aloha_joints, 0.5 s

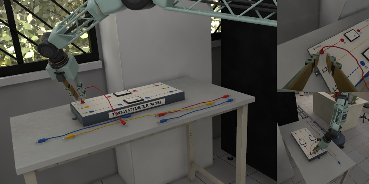R joints 50 72 45 -35 63 96, 606 -952 107, -34 -39 -85, -77 63 2, 30. Torso joints 221. Camera 895 408 521, -40 -87 -30, -89 44 -9
[0.870, 1.257, 0.779, -0.614, 1.100, 1.667, 0.17, 0.221]

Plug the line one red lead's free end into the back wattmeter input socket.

[0.915, 1.117, 0.950, -0.300, 1.114, 1.322, 0.17, 0.221]
